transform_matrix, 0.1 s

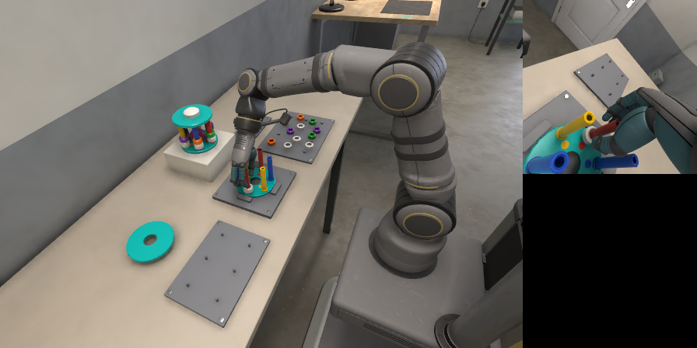R 440 43 72, 0 -1 -100, 0 100 -1, 26, tips 13 19 105, 17 57 106, 3 58 105. Base. Camera 163 454 545, 36 -63 -68, -90 -44 -7
matrix: -1.000 -0.001 0.004 0.440 -0.001 1.000 -0.005 0.043 -0.004 -0.005 -1.000 0.072; gripper: 0.026; thumb: 0.013 0.019 0.105; index: 0.017 0.057 0.106; middle: 0.003 0.058 0.105
base: 0.000 0.000 0.000

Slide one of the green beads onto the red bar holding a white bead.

matrix: -0.998 0.060 0.004 0.436 0.060 0.998 0.003 0.029 -0.004 0.003 -1.000 0.119; gripper: 0.033; thumb: 0.013 0.014 0.105; index: 0.017 0.063 0.106; middle: 0.003 0.064 0.105
